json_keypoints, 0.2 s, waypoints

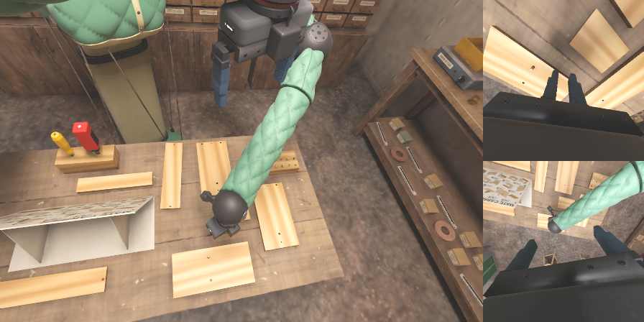R 740 33 612, 0 0 -100, 0 100 0, 110. L 816 -28 106, 1 0 -100, 0 100 0, 20. Base. Camera 950 -182 868, -35 39 -85, 58 80 13
{"right": {"points": [740.0, 33.2, 731.7, 739.8, -31.9, 611.8, 739.8, 98.1, 611.7]}, "left": {"points": [814.8, -28.0, 226.5, 815.6, -8.2, 106.5, 815.6, -48.3, 106.5]}, "base": [0.0, 0.0, 0.000]}

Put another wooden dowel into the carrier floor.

{"right": {"points": [740.1, 34.4, 731.5, 739.8, -30.7, 611.6, 739.8, 99.3, 611.5]}, "left": {"points": [791.4, 36.8, 237.1, 791.3, 56.9, 117.1, 791.3, 16.7, 117.1]}}
